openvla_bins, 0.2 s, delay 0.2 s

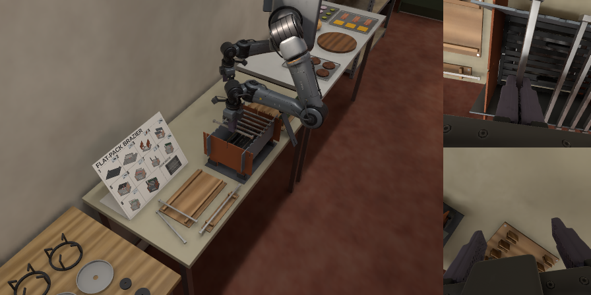R 35 -344 2104, 0 72 69, -28 -66 69, 94. L 50 -88 1755, -1 73 68, 55 -56 61, 7. Base. Camera 1389, 0 -72 -69

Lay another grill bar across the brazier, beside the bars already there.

128 128 128 128 128 128 255 132 129 137 128 128 128 0 128 128 128
